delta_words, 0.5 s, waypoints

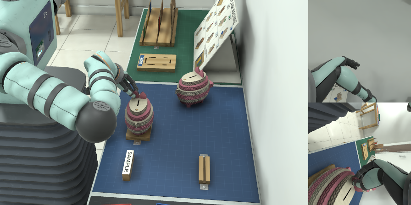R -80 742 1009, 53 84 -7, 3 6 100, 2, tips 14 32 105, 18 48 105, 4 46 105. L 55 360 1289, 22 44 -87, -97 17 -16, 81, tips 13 10 103, 18 -89 104, 3 -89 105. Base. Camera 877, -1 61 79, 100 2 0

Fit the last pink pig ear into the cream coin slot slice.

R right 1 down 3 tipnear 1 tipleft 1 close 2t500502500i500498500m500499500 L right 0 tipaway 0 B500500500
